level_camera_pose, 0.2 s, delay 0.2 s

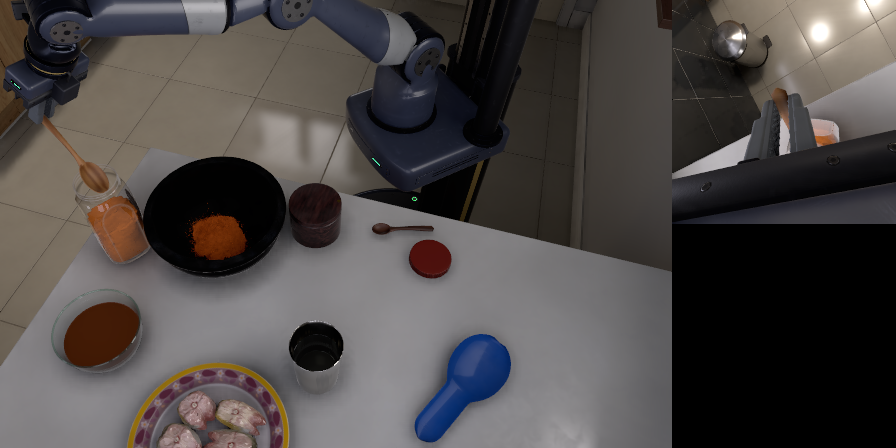R -461 623 674, -48 87 8, 48 18 86, 12. Camera 909, 1 81 59, 100 -2 0
R385656418452587508548518586012

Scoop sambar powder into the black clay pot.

R388660410438578511527508596000
